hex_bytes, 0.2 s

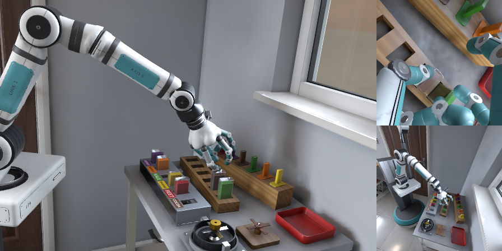R 131 431 1033, 52 84 19, 34 0 -94, 38, tips 0 -25 147, 63 -21 147, 17 23 146, -16 23 147, 20 7 93. Base. Camera 559, 2 30 95, 100 -8 0

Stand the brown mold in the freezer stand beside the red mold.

7FE80C80D800800800C1B800800800800800800800800800800800800800800800800800800
